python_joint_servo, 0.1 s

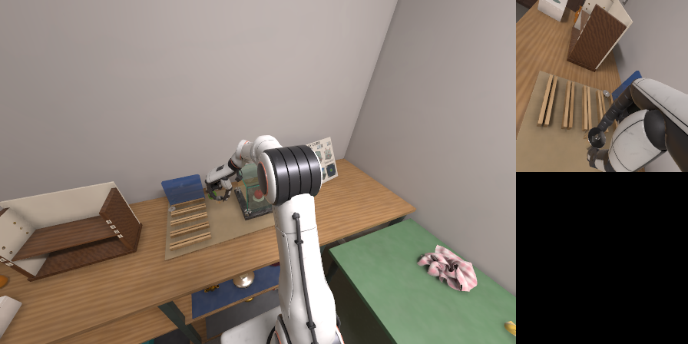R joints 5 25 93 28 66 -112, 668 88 190, 2 4 -100, 43 90 4, 17, tips 20 38 176, 22 90 177, 9 64 89, -14 61 79, -31 59 72. Torso joints 588. Base. Camera 24 126 791, 76 -28 -59, -35 -94 0
arm.servo_j([0.091, 0.433, 1.624, 0.488, 1.147, -1.957])
arm.gripper.move(0.017)
arm.move_thumb(0.020, 0.038, 0.176)
arm.move_index(0.022, 0.090, 0.177)
arm.move_middle(0.009, 0.064, 0.089)
arm.move_ring(-0.014, 0.061, 0.079)
arm.move_little(-0.031, 0.059, 0.072)
torso.move(0.588)
base.move(0.000, 0.000, 0.000)

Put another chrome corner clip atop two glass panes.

arm.servo_j([0.169, 0.387, 1.622, 0.433, 1.208, -1.938])
arm.gripper.move(0.003)
arm.move_thumb(0.022, 0.056, 0.172)
arm.move_index(0.024, 0.072, 0.172)
arm.move_ring(-0.015, 0.061, 0.079)
